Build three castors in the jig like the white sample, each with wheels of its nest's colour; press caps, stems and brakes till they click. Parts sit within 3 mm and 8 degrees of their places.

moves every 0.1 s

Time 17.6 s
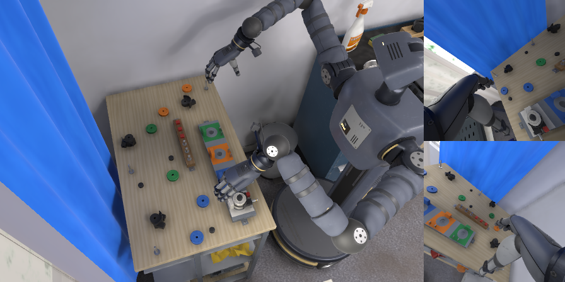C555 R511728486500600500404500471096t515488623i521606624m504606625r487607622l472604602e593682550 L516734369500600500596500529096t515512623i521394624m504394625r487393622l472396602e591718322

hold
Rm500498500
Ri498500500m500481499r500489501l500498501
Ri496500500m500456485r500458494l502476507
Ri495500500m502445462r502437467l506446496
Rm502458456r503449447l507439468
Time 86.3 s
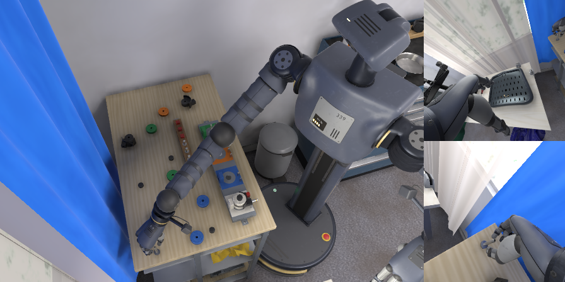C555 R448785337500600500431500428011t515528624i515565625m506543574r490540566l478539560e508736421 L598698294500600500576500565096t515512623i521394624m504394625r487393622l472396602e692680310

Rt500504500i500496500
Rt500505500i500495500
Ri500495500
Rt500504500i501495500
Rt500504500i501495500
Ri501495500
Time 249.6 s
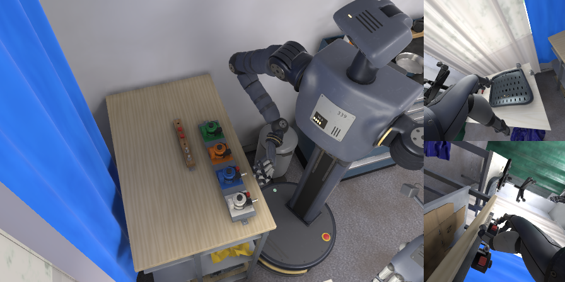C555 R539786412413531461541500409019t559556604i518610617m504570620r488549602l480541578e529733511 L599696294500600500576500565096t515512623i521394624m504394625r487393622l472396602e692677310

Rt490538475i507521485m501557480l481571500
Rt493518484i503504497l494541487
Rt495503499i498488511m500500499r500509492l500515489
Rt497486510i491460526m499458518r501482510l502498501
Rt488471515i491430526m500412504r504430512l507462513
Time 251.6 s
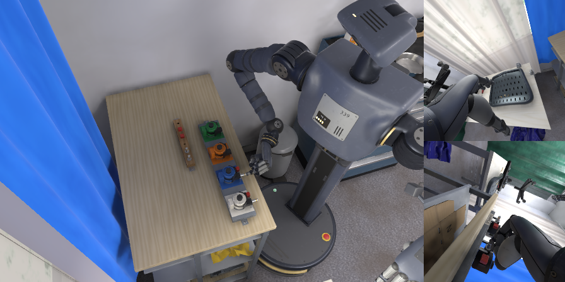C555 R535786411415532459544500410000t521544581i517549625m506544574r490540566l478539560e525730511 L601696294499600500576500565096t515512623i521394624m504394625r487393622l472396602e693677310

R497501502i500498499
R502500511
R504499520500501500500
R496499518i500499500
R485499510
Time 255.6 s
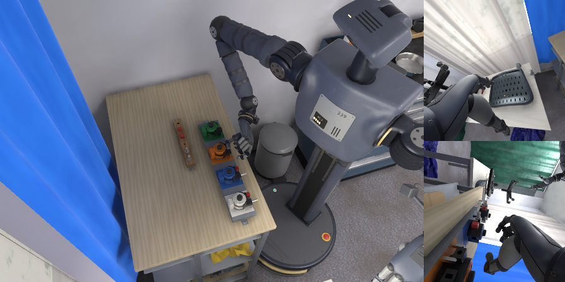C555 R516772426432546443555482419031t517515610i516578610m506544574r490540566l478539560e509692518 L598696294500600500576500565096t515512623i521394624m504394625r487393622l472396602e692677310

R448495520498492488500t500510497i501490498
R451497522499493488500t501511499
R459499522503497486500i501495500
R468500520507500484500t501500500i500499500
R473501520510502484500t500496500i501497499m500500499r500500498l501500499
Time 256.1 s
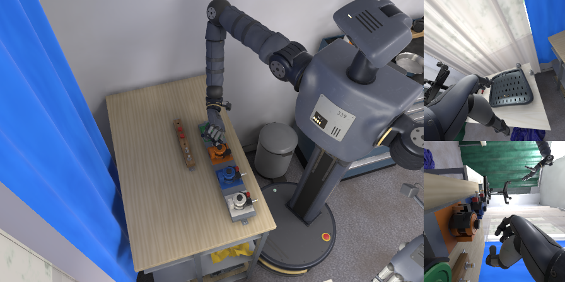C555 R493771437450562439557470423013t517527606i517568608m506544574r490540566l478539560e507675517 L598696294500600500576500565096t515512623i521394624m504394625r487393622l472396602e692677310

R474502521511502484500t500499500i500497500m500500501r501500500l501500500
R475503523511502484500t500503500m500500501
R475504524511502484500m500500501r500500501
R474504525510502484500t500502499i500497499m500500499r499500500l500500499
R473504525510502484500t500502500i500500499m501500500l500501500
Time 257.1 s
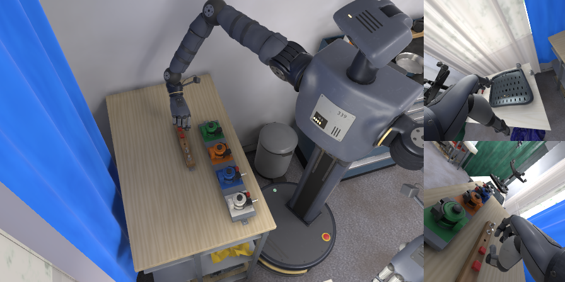C555 R468777462495596473537477410011t518528606i518565607m506543574r490540566l479539560e503675513 L598696294500600500576500565096t515512623i521394624m504394625r487393622l472396602e692677310

R482519519509505488500e515558515
R486518517508505490500e516555511
R491514508506503493500
R496507502504502496500
hold
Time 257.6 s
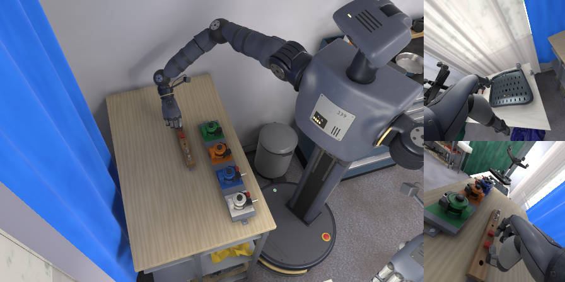C555 R463785469510598484528482406011t518528606i518565607m506543575r490540566l478539560e509697516 L598696294500600500576500565096t515512623i521394624m504394625r487393622l472396602e692677310

R500500499
hold
hold
R499502501500499498500
R498506500501498495500
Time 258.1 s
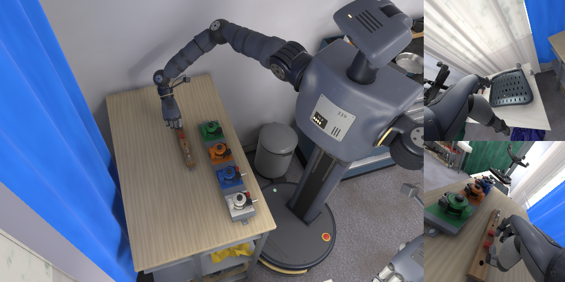C555 R463785469512598485527482405011t518528606i518565607m506543575r490540566l478539560e509698516 L599696294500600500576500565096t515512623i521394624m504394625r487393622l472396602e692677310

R498508499502498493500
R498509499503498492500
R499511500
R500512500
R500508500
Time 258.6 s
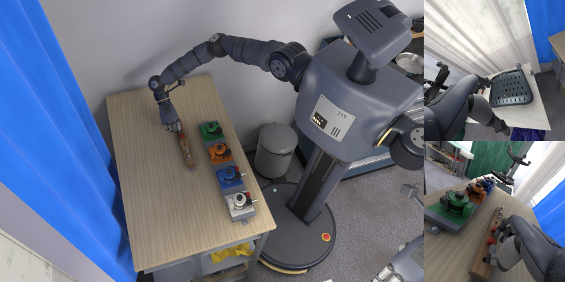C555 R463790469521597488528483406011t518528606i518565607m506543575r490540566l478539560e508710511 L598696294500600500576500565096t515512623i521394624m504394625r487393622l472396602e692677310

R500503500
hold
R500500500
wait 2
Rt499504500i500496500
hold
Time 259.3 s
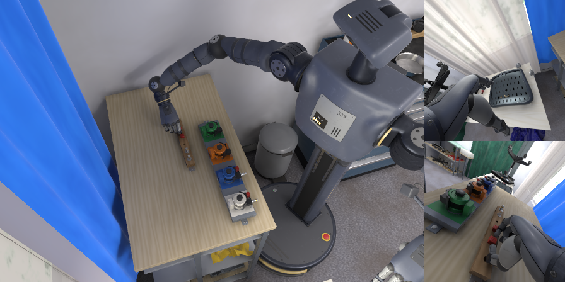C555 R463791468521597488528483406008t517530606i518563607m506543575r490540566l478539560e508710510 L598696294500600500576500565096t515512623i521394624m504394625r487393622l472396602e692677310

Rt500504500i501495500
Rt500503500i500495500
Rt500501500i500498500
Rt500500499i500499499m500500499
Rt501502498i501497498m500500497r500501498l501501498
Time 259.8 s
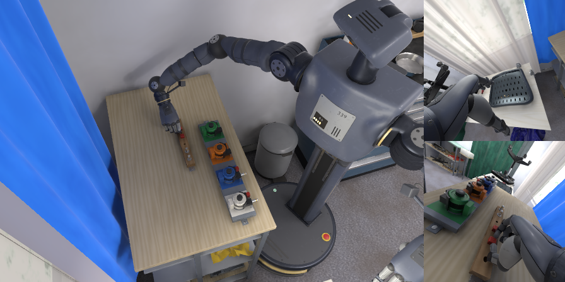C555 R463791468521597488528483406005t517532606i518560608m506543574r490540566l478539560e508710510 L599696294500600500576500565096t515512623i521394624m504394625r487393622l472396602e692677310

Rt501504497i501495497r500500497
R500498500m500500497l501501497
R501490500t500505498i501494498m500500497r500500497
R501482499499499501500m500500497r500500497l501500498
R504476498495498506500m500500497r500500497l500500498
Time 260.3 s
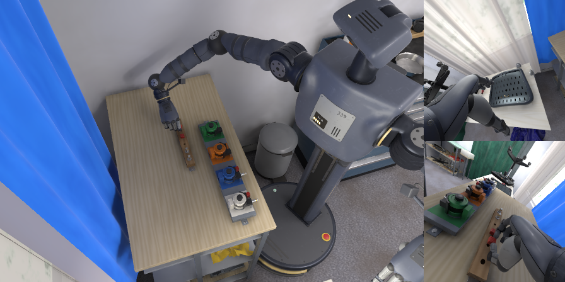C555 R463786468519597487529482406004t518533606i519560608m506544569r490540562l479540556e508707512 L598696294500600500576500565096t515512623i521394624m504394625r487393622l472396602e692677310

R508475496492497510500m500500497r500500497l500500498
R513477493491496512500
R516481489490496513500m500500497r500501497l500501498e486433495
R516486489490498513500e484439486
R514492493490500514500t501505497m500500497r500501498l500501498e493457490
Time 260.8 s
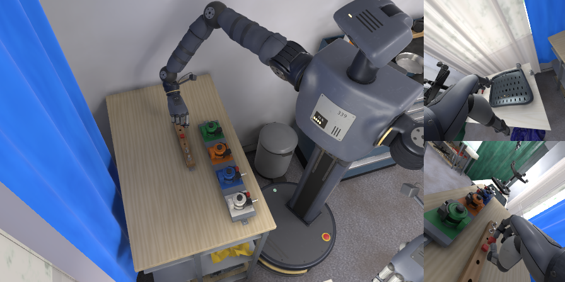C555 R468776464500596473539475411004t517533606i519560608m506544565r490541558l478541553e504677514 L599696294500600500576500565096t515512623i521394624m504394625r487393622l472396602e693677310

R515495493489500515500
R518496492488500516500
R520496491488500516500m500501499r500501499l500501499
R521496490489500516500
R520496488489499516500
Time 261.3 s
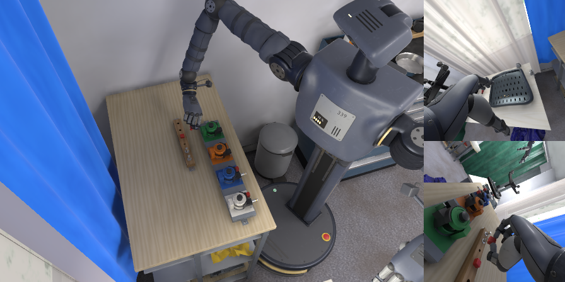C555 R478773458471584454547470417004t518533606i519560608m506545563r490542557l478542551e505668514 L599696294500600500576500565096t515512623i521394624m504394625r487393622l472396602e692677310

R520497487488499516500t500505497i501494497m500501500r500501499
R520497488488499516500
R520498490489499516500
R520499492489499516500
R521500493489499516500
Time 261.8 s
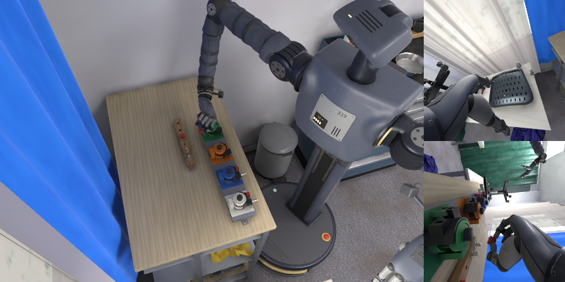C555 R487771452452563439556469423005t518533606i519560608m506545563r490542556l478542551e507671516 L598696294500600500576500565096t515512623i521394624m504394625r487393622l472396602e692677310

R524500491490501516500
R528500490492503516500
R537502491496505516500 L500500500
R545504492499508516500
R548506494501510517500
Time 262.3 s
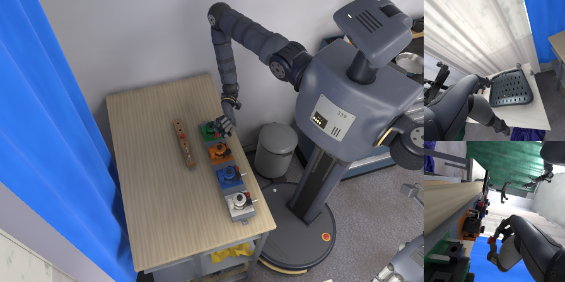C555 R506772447430537440557479421005t518533606i519560608m506545563r490542556l478542551e508681518 L598696294500600500576500565096t515512623i521394624m504394625r487393622l472396602e692677310

R545508497502510517500
R535514497503510516500
R524522496503510515500
R514524496503508512500
R504521497503505509500
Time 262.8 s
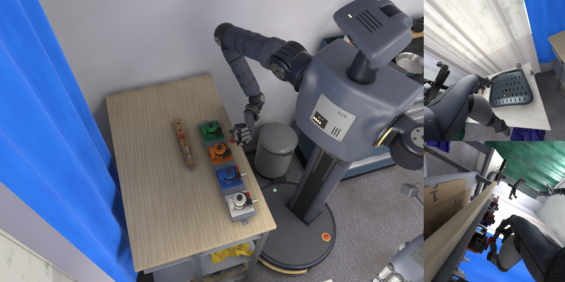C555 R520780446413520455546497411005t518533606i519560608m506545563r490542556l478542551e514703519 L598696294500600500576500565096t515512623i521394624m504394625r487393622l472396602e692677310

R499514498502503505500
R499507499501501502500
hold
hold
hold
R499502499499502499500
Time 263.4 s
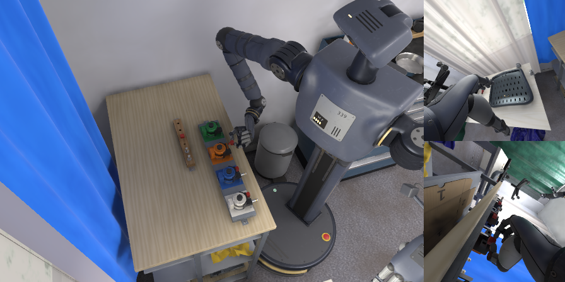C555 R519783445412517457544500410005t518533606i519560608m506545563r490542556l478542551e516708518 L598696294500600500576500565096t515512623i521394624m504394625r487393622l472396602e692677310

R499504498499504498500
R500505498499505498500
R500505498498505498500
R498504498498503498500
R496503498499502498500
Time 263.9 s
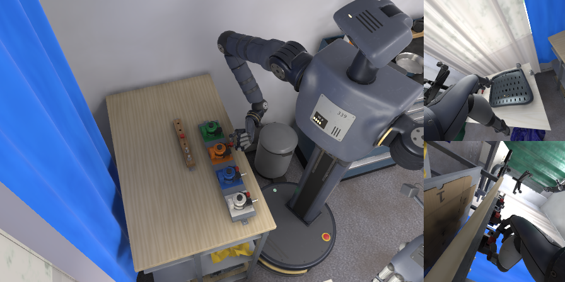C555 R519786445409519463537496407005t518533606i519560608m506545563r490542556l478542551e517712518 L599696294500600500576500565096t515512623i521394624m504394625r487393622l472396602e692677310

R496501499
hold
hold
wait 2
R500500500501500500500
R499500500
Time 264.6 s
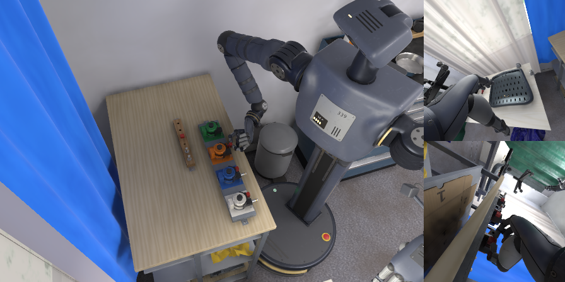C555 R518786444409520463537496407005t518533606i519560608m506545563r490542556l478542551e517711518 L598696294500600500576500565096t515512623i521394624m504394625r487393622l472396602e692677310

R499500500501501500500
R499499499501501500500
R498499499
R496500499501500500500
R495500499501499500500
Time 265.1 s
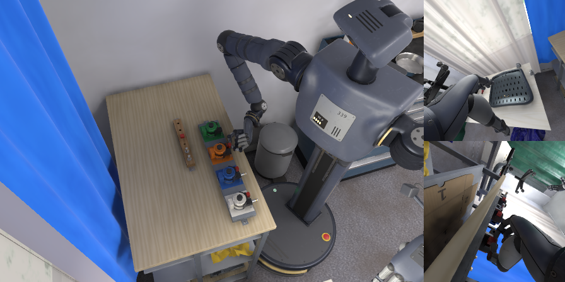C555 R516786444409521464536498407005t518533606i519560608m506545563r490542556l478542551e517711518 L598696294500600500576500565096t515512623i521394624m504394625r487393622l472396602e692677310

R495500499500497500500
R494500499500494500500
R494500499500490500500
R494500499500490500500
R497500499500492500500
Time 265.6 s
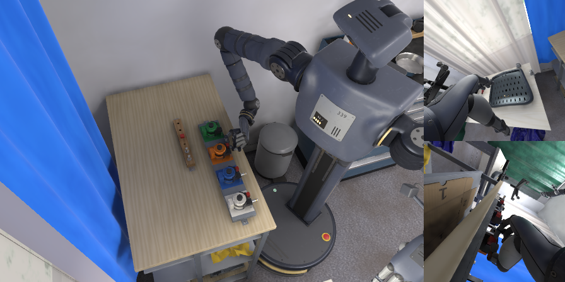C555 R515786443414521454547498412005t518533606i519560608m506545563r490542556l478542551e514707518 L598696294500600500576500565096t515512623i521394624m504394625r487393622l472396602e692677310

hold
R498500499500498500500
hold
hold
hold
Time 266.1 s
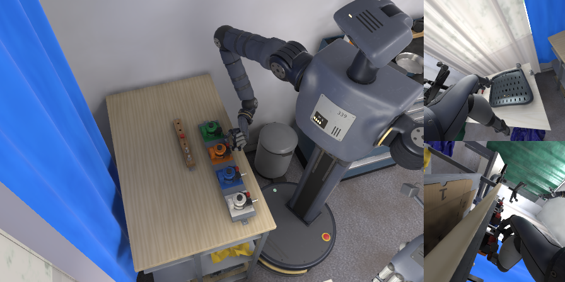C555 R515786443416521450551498414005t518533606i519560608m506545563r490542556l478542551e514705518 L599696294500600500576500565096t515512623i521394624m504394625r487393622l472396602e692677310

Rt500502499i500496498
Rt500500501i500499500
Rt500498500i500501500
Rt500497500i500503500
Rt500496500i500504500
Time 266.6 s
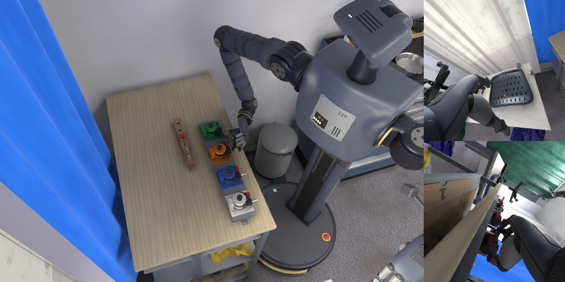C555 R514786443416521450551498414008t517531606i518562607m506545563r490542556l478542551e513705518 L599696294500600500576500565096t515512623i521394624m504394625r487393622l472396602e692677310

Rt500497500
Rt500499500
Ri500502501
R502496500500501499500i499502501
R506488502500501498500
R510481503501502495500i500502500m500499502r500499501l500499501
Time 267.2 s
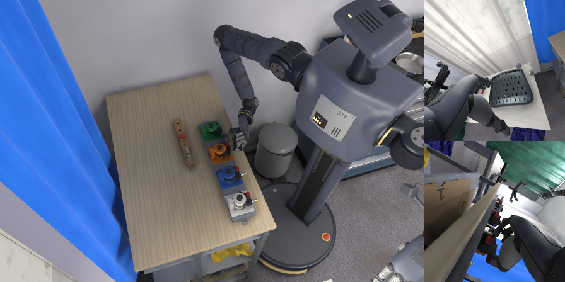C555 R515784443416522451550497413011t518529606i518565608m506545563r490542556l478542551e513704518 L598696294500600500576500565096t515512623i521394624m504394625r487393622l472396602e692677310

R511478504502505489500i500500499m500499505r500497503l500500503
R507479503503507485500m500500506r500498506l500499504
R498482501503507484500m500500506l501498506
R490486499502507484500m500500506r500500503
R486490497502507483500m500499505r500500502l500500502
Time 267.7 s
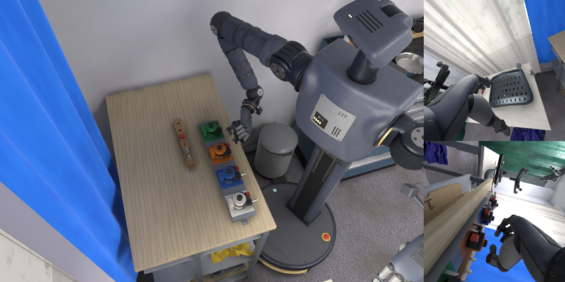C555 R516774445420545462538490408011t518529606i518565607m506544571r490540562l478540557e510689519 L599696294500600500576500565096t515512623i521394624m504394625r487393622l472396602e692677310

R482493496503507483500r500500502l500500502
R478494496503507483500r500500502
R475495496503507484500r500500502
R474496496503507484500r500500502
R474496496502508483500l501499500
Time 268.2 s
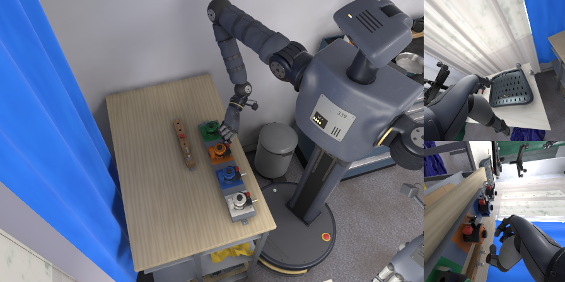C555 R506773443432568473523486404010t518529606i518565607m506544574r490540565l478540559e507674517 L598696294500600500576500565096t515512623i521394624m504394625r487393622l472396602e692677310

R474497496502508483500
R474498496503507484500
R474499496503507484500
R473501497503507484500
R472502497503507484500
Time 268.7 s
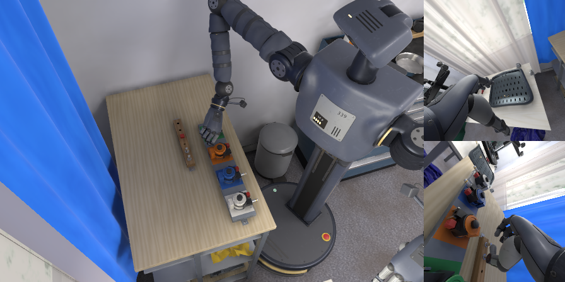C555 R493772442453587485505486401010t518529606i518565607m506544574r490540566l479539559e508666516 L598696294500600500576500565096t515512623i521394624m504394625r487393622l472396602e692677310

R472503497503507483500
R473505497503508483500
R475506498503508484500
R479507498503507484500
R480509498502506484500
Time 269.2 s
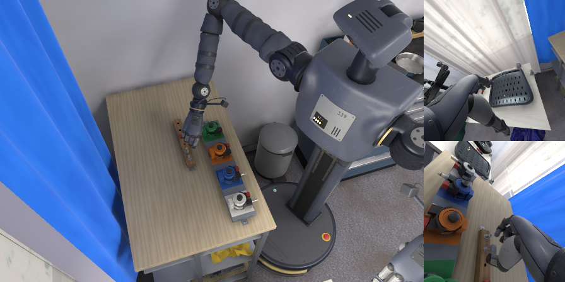C555 R479776440484599495487493401010t518529606i518565607m506544574r490540566l479539559e507670515 L598696294500600500576500565096t515512623i521394624m504394625r487393622l472396602e692677310

R479514498502507484500
R481516499502506487500
R488516501502504491500
R493510500501503495500
R498504500
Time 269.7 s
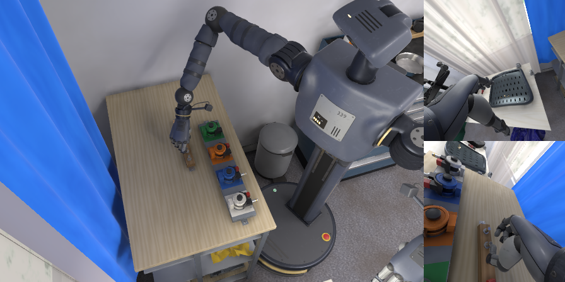C555 R472783440504600499477500403010t518529606i518565607m506544574r490540566l479539559e506684516 L598696294500600500576500565096t515512623i521394624m504394625r487393622l472396602e692677310

R500501500
hold
R500500500
R499501501500500498500
R499502501499500495500
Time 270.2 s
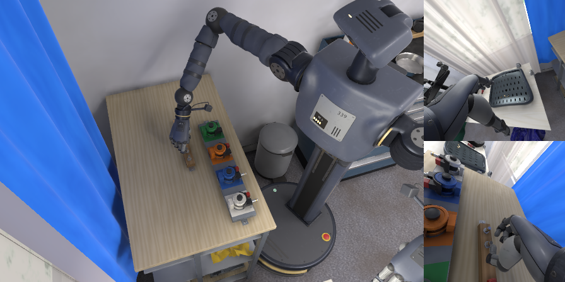C555 R472783440506600499476501403010t518529606i518565607m506544574r490540566l479539559e506685516 L598696294500600500576500565096t515512623i521394624m504394625r487393622l472396602e692677310

R499503500498500492500
R499503500497500490500
R499504500497500489500
R498504500497500489500
R498505501498500489500
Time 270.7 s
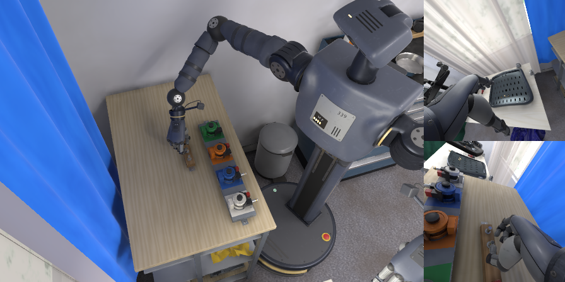C555 R472785440524597494476500403010t518529606i518565607m506544574r490540566l479539559e507695516 L598696294500600500576500565096t515512623i521394624m504394625r487393622l472396602e692677310

R499507501498500490500
R499509501498500494500
R500512500499500497500
R500510500
R500506500
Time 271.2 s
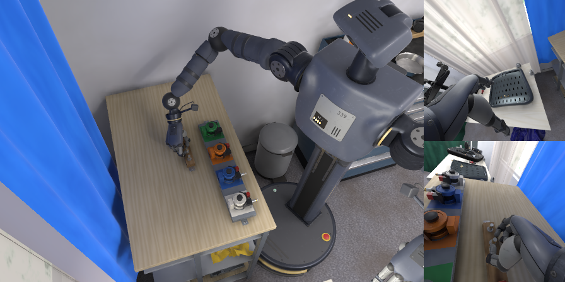C555 R472790440534594492476500403010t518529606i518565607m506544574r490540566l479539559e508704514 L598696294500600500576500565096t515512623i521394624m504394625r487393622l472396602e692677310

hold
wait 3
Rt500505500i500496500
hold
Ri500495500
Ri501495500
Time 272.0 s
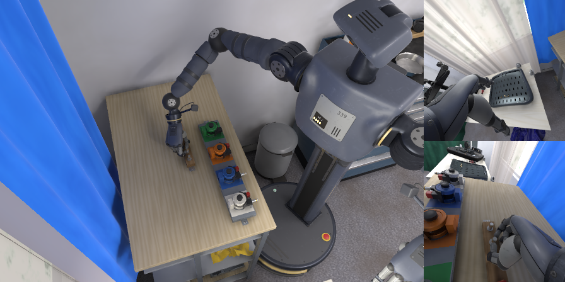C555 R472790440534594492476500403005t518533606i518562608m506544574r490540566l479539559e508705513 L598696294500600500576500565096t515512623i521394624m504394625r487393622l472396602e692677310

Ri501495500
Rt500501500i501495500
Rt500502500i500495500
Ri500501500
Rt500501499i500498499
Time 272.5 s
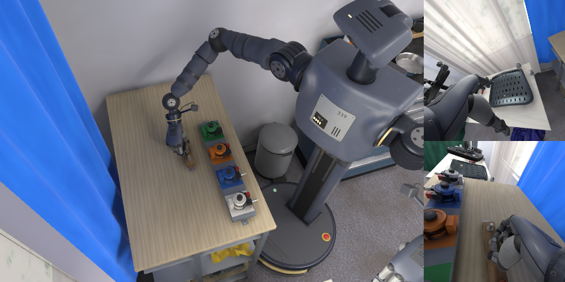C555 R472790440534594492476500403001t517535606i518557608m506544574r490540566l479539559e508705513 L598696294500600500576500565096t515512623i521394624m504394625r487393622l472396602e692677310

Rt501503498i501496497m500500497r500501498l500501498
Rt501503498i501494497r500500497l501500497
Rt501505498i501493497m500500497l501500497
R501495500m500500497r500500497l501500497
R501486500m500500497r500500497
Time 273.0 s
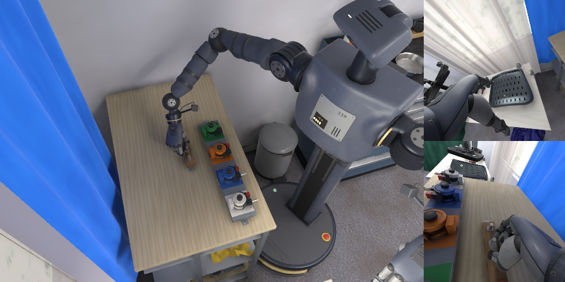C555 R472790440534594492476500403000t518535606i518556608m507544570r490540562l479539556e508704514 L598696294500600500576500565096t515512623i521394624m504394625r487393622l472396602e692677310

R502477501500499502500m500500497l500500498
R506473500500498506500m500500497r500500497l500500498
R512474498499497511500t500505497m500500497l500500498
R519478496499496514500m500500497r500501497l500501498
R523483497500496517500e494445493
